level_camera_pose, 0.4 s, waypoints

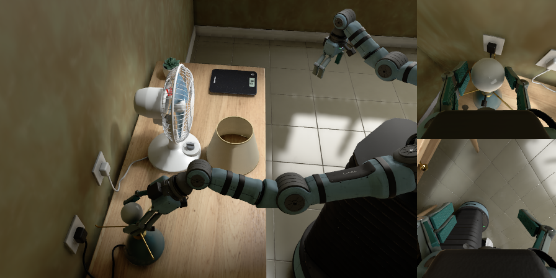R 500 888 1117, 0 100 0, 78 0 63, 120. L -211 824 413, -81 55 -21, -25 0 97, 74. Camera 1047, 0 77 64, 100 0 0
R625722529500600500578500563120 L447706353419555479475500597074

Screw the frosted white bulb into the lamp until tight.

L447706353420542456452500588056
